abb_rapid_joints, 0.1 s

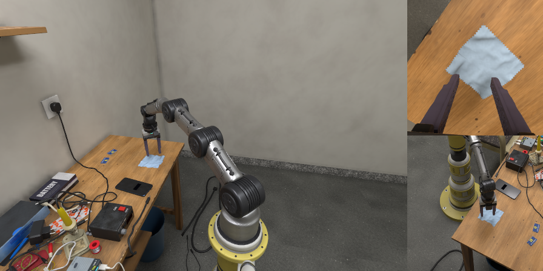R joints 43 63 7 45 0 64 10, 459 -427 805, 1 -1 -100, 80 60 0, 51. Camera 18 411 1432, 18 -85 -50, -98 -20 0
MoveAbsJ [43.0,62.8,7.3,44.9,0.1,64.1,10.3], vmax, fine, tool0;
g_MoveTo 50.7;

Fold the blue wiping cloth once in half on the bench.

MoveAbsJ [43.5,64.1,6.3,43.0,0.8,65.4,-4.0], vmax, fine, tool0;
g_MoveTo 43.7;
